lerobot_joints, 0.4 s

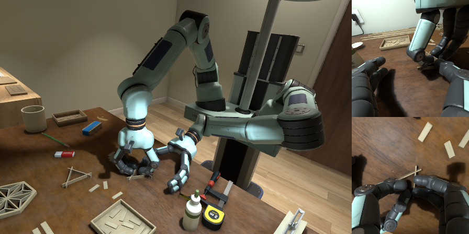R joints -29 60 -31 79 -2 59 47, 672 -81 10, -2 6 -100, 49 -87 -6, 11, tips 0 -19 159, 15 15 157, -15 15 157. L joints 14 82 45 124 57 -122 67, 640 -14 28, 93 0 -37, -2 -100 -6, 120, tips 0 72 177, 15 -71 178, -15 -71 178. Torso joints 407. Camera 1030 317 472, -74 -54 -41, -63 77 12
{"right_j1.pos": -29.2, "right_j2.pos": 60.3, "right_j3.pos": -31.0, "right_j4.pos": 79.1, "right_j5.pos": -2.1, "right_j6.pos": 59.0, "right_j7.pos": 47.4, "right_grip.pos": 7, "right_thumb_x.pos": 0.0, "right_thumb_y.pos": -18.7, "right_thumb_z.pos": 158.8, "right_index_x.pos": 15.2, "right_index_y.pos": 15.3, "right_index_z.pos": 157.3, "right_middle_x.pos": -15.2, "right_middle_y.pos": 15.2, "right_middle_z.pos": 157.1, "left_j1.pos": 14.2, "left_j2.pos": 82.0, "left_j3.pos": 44.6, "left_j4.pos": 123.9, "left_j5.pos": 57.2, "left_j6.pos": -122.1, "left_j7.pos": 67.2, "left_grip.pos": 79, "left_thumb_x.pos": 0.0, "left_thumb_y.pos": 71.8, "left_thumb_z.pos": 176.7, "left_index_x.pos": 15.2, "left_index_y.pos": -70.6, "left_index_z.pos": 178.1, "left_middle_x.pos": -15.2, "left_middle_y.pos": -70.6, "left_middle_z.pos": 178.1, "t1.pos": 406.7}

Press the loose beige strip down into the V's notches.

{"right_j1.pos": -28.8, "right_j2.pos": 62.0, "right_j3.pos": -30.1, "right_j4.pos": 80.0, "right_j5.pos": -0.7, "right_j6.pos": 56.7, "right_j7.pos": 47.9, "right_grip.pos": 10, "right_thumb_x.pos": 0.0, "right_thumb_y.pos": -18.4, "right_thumb_z.pos": 158.9, "right_index_x.pos": 15.2, "right_index_y.pos": 18.2, "right_index_z.pos": 161.3, "right_middle_x.pos": -15.2, "right_middle_y.pos": 18.9, "right_middle_z.pos": 162.9, "left_j1.pos": 13.8, "left_j2.pos": 82.1, "left_j3.pos": 44.1, "left_j4.pos": 123.4, "left_j5.pos": 57.8, "left_j6.pos": -121.8, "left_j7.pos": 66.3, "left_grip.pos": 79, "left_thumb_x.pos": 0.0, "left_thumb_y.pos": 73.0, "left_thumb_z.pos": 176.3, "left_index_x.pos": 15.2, "left_index_y.pos": -71.0, "left_index_z.pos": 178.3, "left_middle_x.pos": -15.2, "left_middle_y.pos": -71.0, "left_middle_z.pos": 178.3, "t1.pos": 405.0}
